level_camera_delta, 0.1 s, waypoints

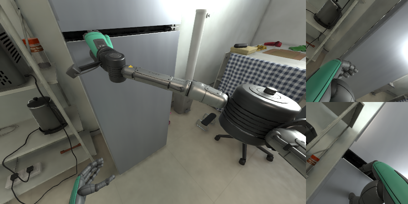R -236 126 488, -49 48 72, -28 -88 39, 46, tips 16 27 123, 21 95 127, 4 81 125, -13 88 122, -27 93 108. L -185 486 206, 70 17 70, 71 -13 -69, 80, tips 15 1 124, 21 -94 126, 4 -94 125, -13 -95 122, -28 -96 107. Base. Head 0 24. Camera 614, 0 61 79, 100 0 0

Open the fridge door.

R503503496495501496516t498476501i500486498m500502501r500494500l499490501 L500500500500501500499t500500500m500500500r500500500l500500500 B500500500 E498500
